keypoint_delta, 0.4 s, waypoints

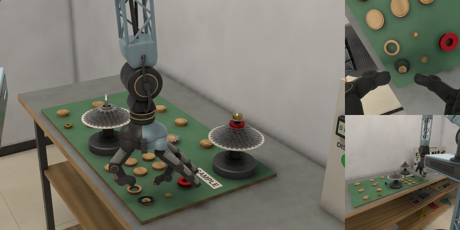R -62 673 1047, 2 100 0, 100 -2 8, 45, tips 0 -35 158, 30 125 157, 0 33 160, -30 124 157. Camera 740, 0 42 91, 100 -1 0

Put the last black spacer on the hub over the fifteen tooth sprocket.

R496548499504502500513497503t500500500i500500500m500499500r500500500
